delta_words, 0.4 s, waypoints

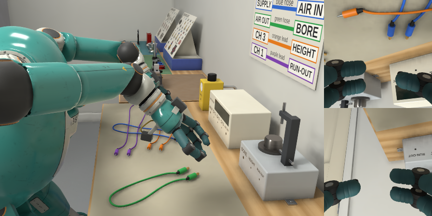R 102 344 673, 73 67 -11, 12 3 99, 31, tips 0 -28 130, 12 21 131, -12 21 131. L 24 392 1056, 57 80 -20, 41 -6 91, 31, tips 0 28 129, 12 -21 131, -12 -21 131. Base. Camera 512, 1 34 94, 100 -2 0

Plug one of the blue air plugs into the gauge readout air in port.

R left 1 near 1 tipaway 0 close 9t500507500i500498500m500498500 L left 2 up 1 near 1 tipaway 0 close 12t500493499i500503499m500503499 B553522488
